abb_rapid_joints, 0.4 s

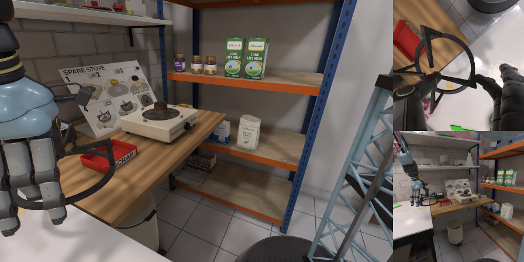R joints -46 75 -37 101 -113 -26 35, 675 129 160, 7 -19 -98, -40 89 -21, 75, tips 0 -51 176, 30 99 175, 0 47 178, -30 99 175. Torso joints 822. Base. Camera 379 395 379, 9 -90 -43, -99 -10 1
MoveAbsJ [-45.9,74.8,-36.7,100.9,-113.4,-25.9,35.0], vmax, fine, tool0;
g_MoveTo 75.2;
Set_thumb [0.0,-51.0,175.8];
Set_index [30.3,99.1,175.0];
Set_middle [0.0,47.5,177.6];
Set_ring [-30.3,99.1,175.0];
Set_torso [821.6];
Set_base [0.0,0.0,0.0];

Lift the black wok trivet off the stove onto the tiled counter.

MoveAbsJ [-45.0,82.5,-33.8,94.2,-111.1,-23.2,36.8], vmax, fine, tool0;
g_MoveTo 60.5;
Set_thumb [0.0,-21.6,170.6];
Set_index [30.3,98.9,175.1];
Set_middle [0.0,3.7,165.5];
Set_ring [-30.3,98.9,175.1];
Set_torso [823.1];
